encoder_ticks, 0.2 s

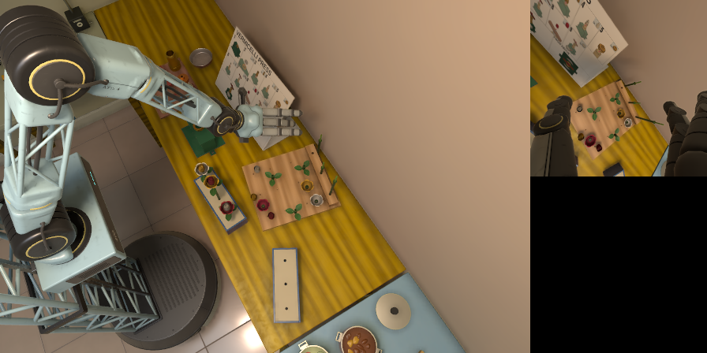R joints -4 29 2 125 -11 -12 54, 740 76 351, 59 11 -80, 67 -62 41, 152, tips 0 -93 176, 30 125 157, 0 90 178, -30 125 157. Torso joints 716. Base. Camera 468 -498 1401, 16 36 -92, 87 -49 -4
2005,2381,2067,3474,1918,1917,2657,152,0,-93,176,30,125,157,0,90,178,-30,125,157,716,0,0,2048

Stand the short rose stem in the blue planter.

2024,2390,2065,3471,1945,1895,2745,152,0,-92,176,30,125,157,0,90,178,-30,125,157,714,0,0,2048
